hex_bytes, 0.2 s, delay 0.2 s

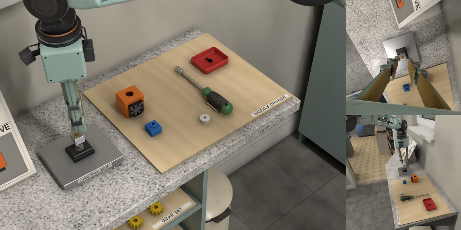R -224 917 932, 1 100 3, -18 -3 98, 33. Base. Camera 1053, 0 70 72, 100 1 0

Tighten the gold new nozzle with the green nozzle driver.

6FA7FA8296D76FA522AE7800800800
